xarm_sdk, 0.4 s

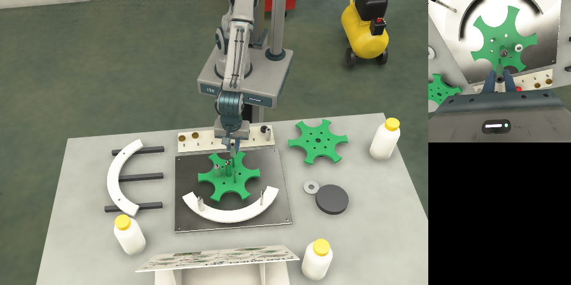R 522 155 148, -1 0 -100, 22 -98 0, 19. Base. Camera 1306 450 1259, -56 -26 -79, -34 94 -7
arm.set_servo_cartesian([522.1, 154.5, 147.6, -179.9, 0.4, 12.7])
arm.set_gripper_position(146)
base.move(0.0, 0.0, 0.0)

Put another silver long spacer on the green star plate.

arm.set_servo_cartesian([521.5, 154.2, 110.1, -179.9, 0.2, 12.7])
arm.set_gripper_position(0)
